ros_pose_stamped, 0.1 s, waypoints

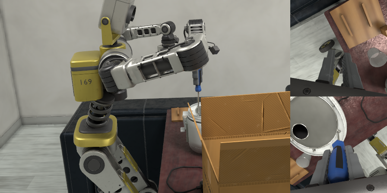R 361 -66 321, 1 2 -100, -53 -84 -2, 24. L 290 391 243, -1 0 -100, 69 -73 0, 15. Base. Camera 128 -1618 817, 1 94 -33, 100 -4 -7
right_pose: {position: {x: 0.3615, y: -0.0658, z: 0.3205}, orientation: {x: -0.960, y: 0.278, z: -0.004, w: 0.010}}
right_gripper: {position: 0.0239}
left_pose: {position: {x: 0.2902, y: 0.3906, z: 0.2429}, orientation: {x: -0.929, y: -0.370, z: 0.003, w: 0.001}}
left_gripper: {position: 0.0145}
base: {forward: 0.0000, left: 0.0000, turn_left: 0.000}

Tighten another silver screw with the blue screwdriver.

right_pose: {position: {x: 0.3593, y: -0.0648, z: 0.3155}, orientation: {x: -0.810, y: 0.587, z: -0.009, w: 0.008}}
right_gripper: {position: 0.0000}
left_pose: {position: {x: 0.2904, y: 0.3901, z: 0.2428}, orientation: {x: -0.929, y: -0.370, z: 0.004, w: 0.001}}
